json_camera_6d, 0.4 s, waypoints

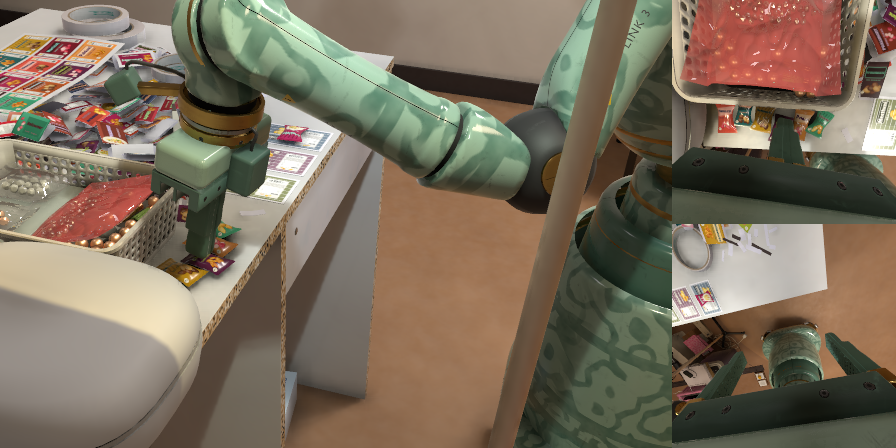R 105 -356 1020, -4 85 52, 28 -49 82, 110. L -124 15 740, -21 79 57, 43 -45 79, 0. Camera 429, 4 -85 -52
{"right": {"position": [0.105, -0.356, 1.020], "rotation": [-0.958, -0.179, 0.225, 0.285, -0.494, 0.821], "gripper": 0.110}, "left": {"position": [-0.124, 0.015, 0.740], "rotation": [-0.879, -0.409, 0.243, 0.426, -0.449, 0.786], "gripper": 0.000}}

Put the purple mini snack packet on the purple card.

{"right": {"position": [0.105, -0.356, 1.020], "rotation": [-0.958, -0.179, 0.225, 0.285, -0.495, 0.821], "gripper": 0.110}, "left": {"position": [-0.109, 0.014, 0.734], "rotation": [-0.871, -0.411, 0.269, 0.451, -0.453, 0.769], "gripper": 0.015}}
